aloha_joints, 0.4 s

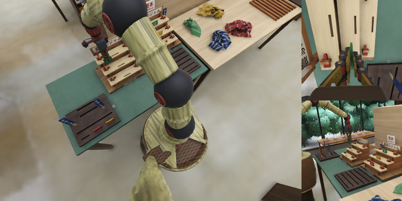R joints -6 23 26 77 1 54 96, 671 75 208, -1 1 -100, -100 -1 1, 5. Torso joints 248. Base. Camera 25 161 911, 29 -21 -93, -57 -82 0
[-0.112, 0.396, 0.461, 1.342, 0.009, 0.946, 1.672, 0.04, 0.248, 0.000, 0.000, 0.000]

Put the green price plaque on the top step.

[-0.010, 0.527, 0.414, 1.203, -0.002, 0.992, 1.576, 0.00, 0.248, 0.000, 0.000, 0.000]
